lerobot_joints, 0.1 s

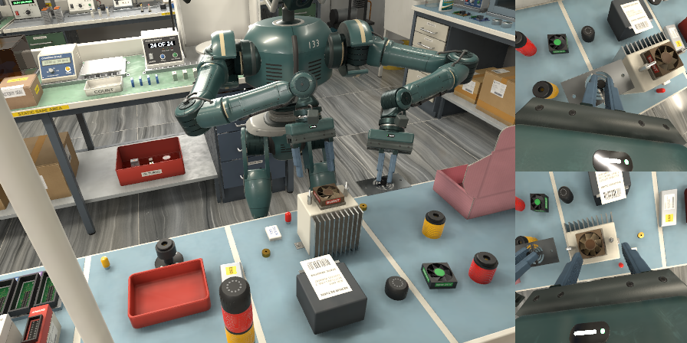R joints 79 18 -70 100 -122 98 64, 508 -19 224, 42 6 -91, 17 -99 1, 72. L joints 81 58 -88 120 -126 56 46, 509 164 174, 60 -29 -75, -44 -90 -1, 15. Torso joints 398. Base. Camera 1288 -219 756, -83 6 -55, 11 99 -5
{"right_j1.pos": 78.8, "right_j2.pos": 18.4, "right_j3.pos": -69.7, "right_j4.pos": 100.3, "right_j5.pos": -121.7, "right_j6.pos": 98.4, "right_j7.pos": 63.5, "right_grip.pos": 65, "left_j1.pos": 81.2, "left_j2.pos": 57.7, "left_j3.pos": -88.1, "left_j4.pos": 120.5, "left_j5.pos": -125.6, "left_j6.pos": 56.1, "left_j7.pos": 46.1, "left_grip.pos": 13, "t1.pos": 398.0, "forward.pos": 0.0, "left.pos": 0.0, "turn_left.pos": 0.0}

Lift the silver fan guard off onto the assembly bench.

{"right_j1.pos": 79.0, "right_j2.pos": 15.1, "right_j3.pos": -70.3, "right_j4.pos": 99.9, "right_j5.pos": -122.2, "right_j6.pos": 99.5, "right_j7.pos": 66.2, "right_grip.pos": 65, "left_j1.pos": 74.0, "left_j2.pos": 58.6, "left_j3.pos": -89.9, "left_j4.pos": 118.3, "left_j5.pos": -133.3, "left_j6.pos": 50.2, "left_j7.pos": 47.1, "left_grip.pos": 0, "t1.pos": 398.0, "forward.pos": 0.1, "left.pos": 0.0, "turn_left.pos": 0.0}
